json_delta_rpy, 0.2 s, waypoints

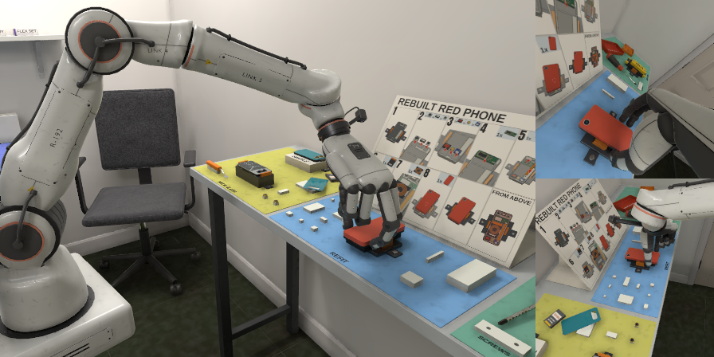R 567 -378 43, -3 1 -100, -18 -98 0, 64, tips 22 24 177, 34 109 178, 9 109 178, -14 57 91, -30 55 84. Camera -74 -772 433, 64 68 -35, 72 -69 -2

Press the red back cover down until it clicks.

{"arm": {"position": {"x": 0.0, "y": 0.0, "z": 9.0}, "thumb": {"thumb_x": 0.1, "thumb_y": -0.4, "thumb_z": 0.0}, "index": {"index_x": 0.0, "index_y": 0.1, "index_z": 0.0}, "middle": {"middle_x": -0.1, "middle_y": -0.8, "middle_z": -0.1}, "ring": {"ring_x": -0.1, "ring_y": 0.2, "ring_z": 1.2}, "little": {"little_x": 0.5, "little_y": 0.0, "little_z": 0.0}}}
